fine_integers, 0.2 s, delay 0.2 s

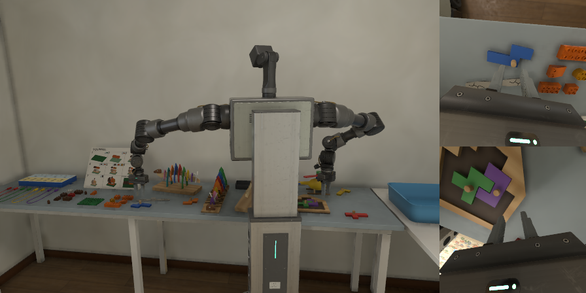R 307 -374 827, 0 0 -100, 60 -80 0, 33. L 374 714 812, 0 0 -100, 32 95 0, 33. Base. Camera -1293 215 1450, 98 1 -21, 0 -100 -2
30701,-37406,82676,-29778,-10000,-15,3350,37365,71354,81209,-5092,-30998,56,3312,0,0,0

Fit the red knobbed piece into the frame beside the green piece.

23054,-46113,82052,-31192,-3666,-16,3350,37364,71416,81155,-5092,-30995,58,3312,-1,0,1
